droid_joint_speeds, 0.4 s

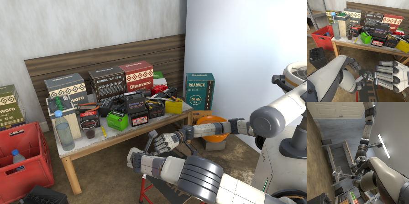R joints 20 54 -30 104 -25 27 46, 500 -110 450, 78 50 -39, -10 70 70, 4, tips 16 33 124, 16 60 126, 7 44 67, -10 42 60, -21 40 54. L joints 123 8 -147 82 23 20 161, 516 -76 461, -28 -58 -76, -94 33 8, 36, tips 14 -21 124, 24 -72 125, 6 -72 125, -10 -40 66, -22 -39 60. Torso joints 9. Camera 300 516 1107, 25 -83 -51, -96 -27 -3

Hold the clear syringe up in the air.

[0.02, -0.02, 0.00, 0.01, 0.00, -0.02, 0.01, 1.00, 0.000, 0.000, 0.000, 0.000, 0.000, 0.000, 0.000, 0.000, 0.000, 0.000, 0.000, 0.000, 0.000, 0.000, 0.000, 0.00, 0.00, 0.00, 0.00, 0.00, 0.00, 0.00, 0.62, 0.000, 0.000, 0.000, 0.000, 0.000, 0.000, 0.000, 0.000, 0.000, 0.000, 0.000, 0.000, 0.000, 0.000, 0.000, 0.000]
